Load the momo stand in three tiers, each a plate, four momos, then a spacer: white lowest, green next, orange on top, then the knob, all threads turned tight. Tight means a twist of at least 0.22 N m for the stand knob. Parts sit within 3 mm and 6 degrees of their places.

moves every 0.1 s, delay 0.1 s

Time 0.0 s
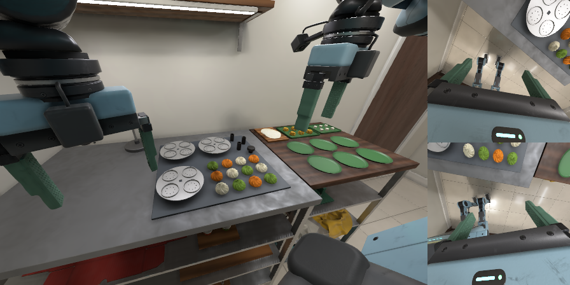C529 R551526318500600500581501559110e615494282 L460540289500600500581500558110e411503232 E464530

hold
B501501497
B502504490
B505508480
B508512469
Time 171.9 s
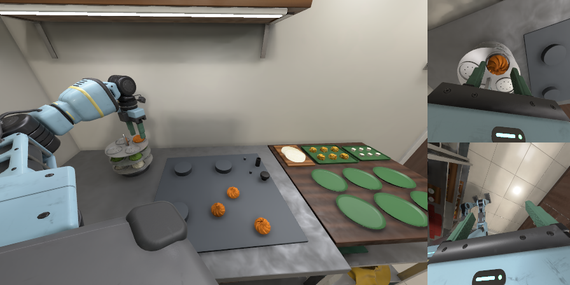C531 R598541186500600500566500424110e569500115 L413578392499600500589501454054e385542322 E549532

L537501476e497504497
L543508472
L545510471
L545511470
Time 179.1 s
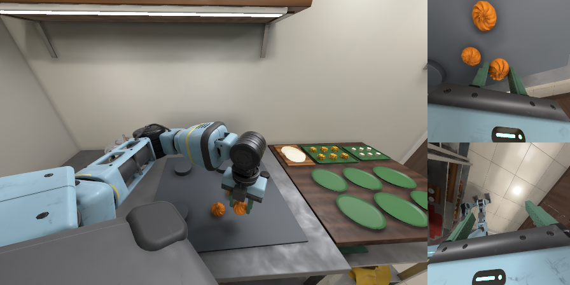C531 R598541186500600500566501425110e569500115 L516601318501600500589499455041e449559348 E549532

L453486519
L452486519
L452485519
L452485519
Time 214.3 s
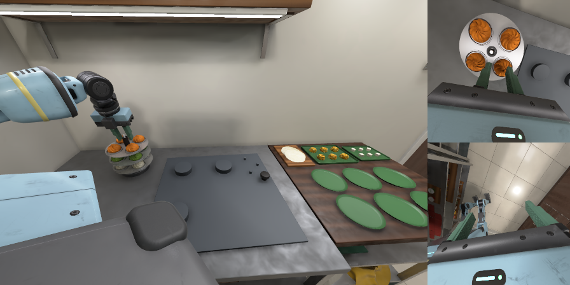C531 R598541186500600500566500424110e569500115 L412573375497597524600501509032e372525296 E549532

L551506496497493500500e514506532
L552507496498492500500e518508536
L552507496498492499500e519514537
L552506496498492498500
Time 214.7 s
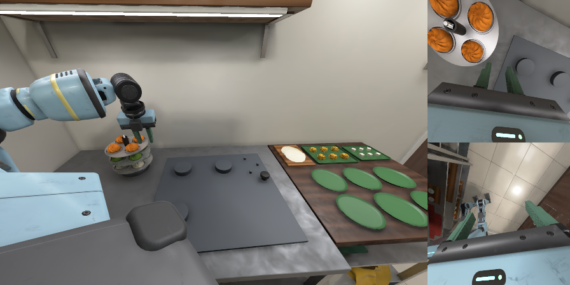C531 R598541186500600500566500425110e569500115 L433575372495598520598501521032e378527308 E549532

L552506496497492499500
L552506495497492499500
L552507496498492499500
L552508496498492499500
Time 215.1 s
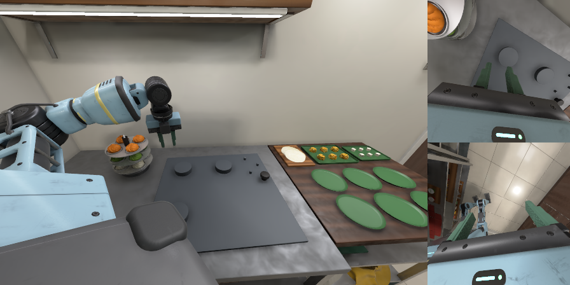C531 R598541186500600500566500424110e569500115 L456578370494599516595501532032e390538326 E549532

L552509496497492499500
L551509496497492499500e550530527
L552510495498493499522e547516521
L552510495499493498500e545506517
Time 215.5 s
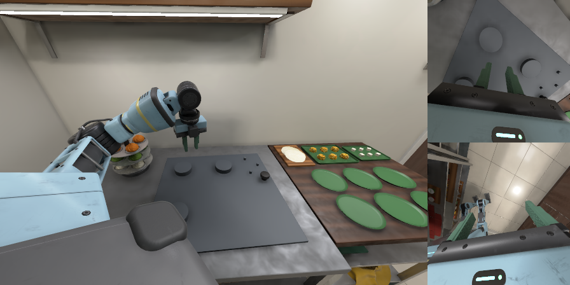C531 R598541186500600500566500425110e569500115 L479581368494599511590501544032e411555341 E549532

L552512496498493498500e541502513
L551513496498492498500e541496511
L551514496498492498500e541491509
L551514495498493498500e542490507
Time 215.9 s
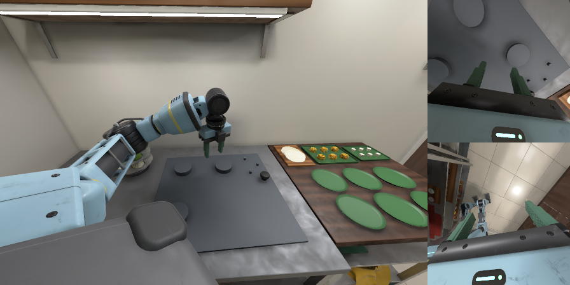C531 R598541186500600500566500424110e569500115 L501587366495600508584500554054e430556347 E549532

L551514496498493498500e542496504
L551515496498492498500
L551515496498492498500
L551515495499493498500
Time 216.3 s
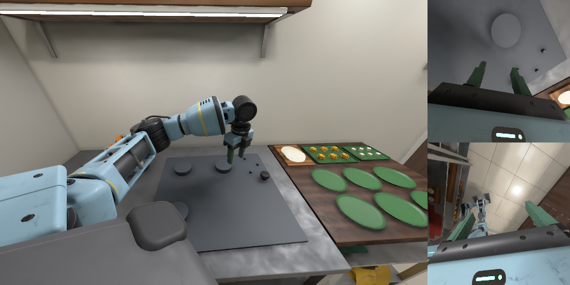C531 R598541186500600500566500425110e569500115 L524593365496600504577500563054e449554349 E549532

L550515495499493498500
L550514496498493498500
L546513497498493498500
L535510497499495498500
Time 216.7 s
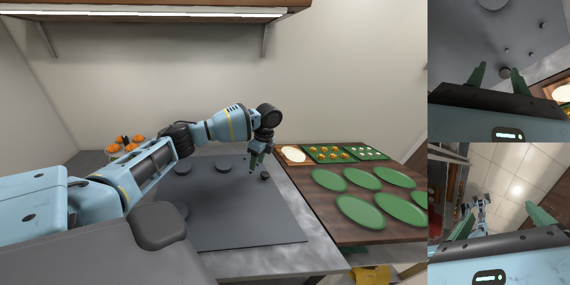C531 R598540186500600500566500424110e569500115 L545599363498600501570501571054e470557345 E549532

L522506498500497498500
L510503500
L503501500
hold
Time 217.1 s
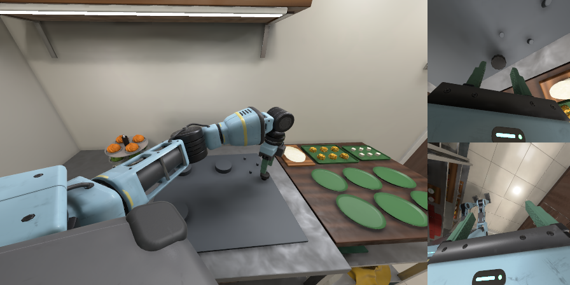C531 R598541186500600500566500424110e569500115 L554601362500600501567500574054e480557342 E549532

hold
hold
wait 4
L500505500500499500500
L500511500500498500500
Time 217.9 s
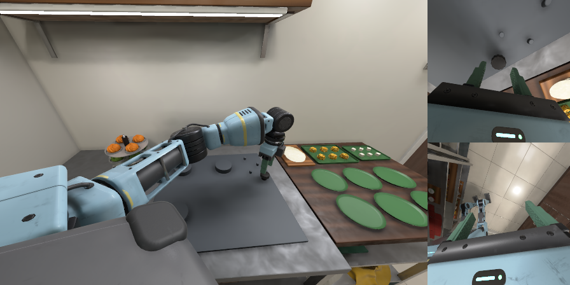C531 R598541186500600500566500425110e569500115 L554602362500600501567499574054e480558342 E549532

L500517500500498500500
L501521500500498500500e500506499
L501518500
L500512500
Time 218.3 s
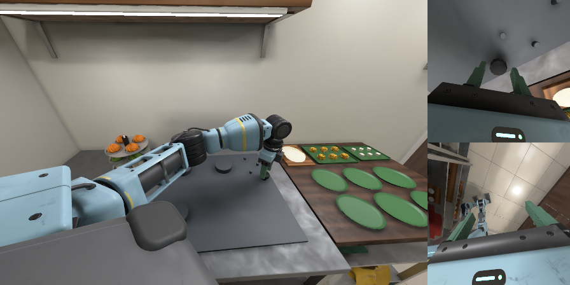C531 R598541186500600500566500424110e569500115 L554609362500600501565500576054e480561341 E549532

hold
L500501500
L500500500500500500460
L500500500500500500460
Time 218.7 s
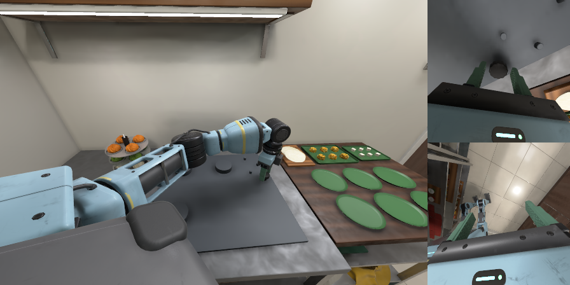C531 R598541186500600500566500424110e569500115 L554612362500600501565500576054e480562341 E549532

L500500500500500500460
L500500500500500500462
hold
hold
L500491500
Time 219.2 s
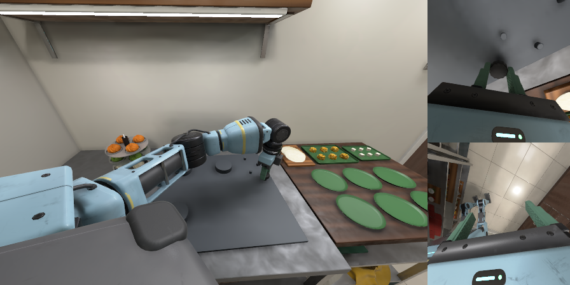C531 R598541186500600500566500424110e569500115 L554612362500600501565500576036e480562341 E549532

L499483500
L490479501500498500500
L478481502500495500500
L463482504500492500500
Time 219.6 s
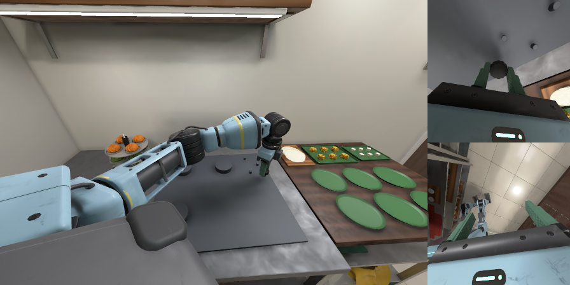C531 R598541186500600500566501424110e569500115 L551605362500600501563499578036e478560342 E549532

L453484504500490500500
L447485505500489501500
L446485504499488501500e449494508
L445485504499488500500e448492505
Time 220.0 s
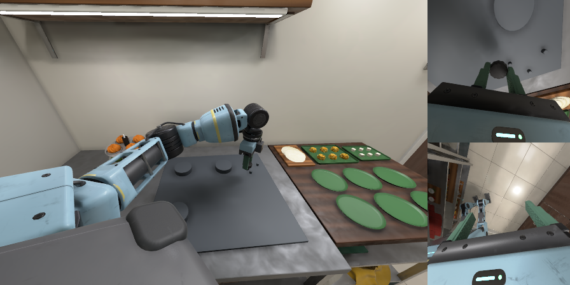C531 R598541186500600500566501424110e569500115 L531598364500600501551499586036e460559347 E549532

L445486505500488500500e447493501
L446486505500488501500e451492498
L446486505499488501500
L446485505499488500500
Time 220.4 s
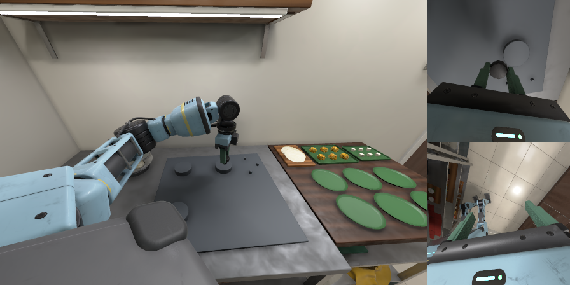C531 R598541186500600500566501424110e569500115 L507592366499600501534499594036e437556348 E549532

L446486504500488500500
L446486504500488501500
L446486504500489501500
L446485505500489500500
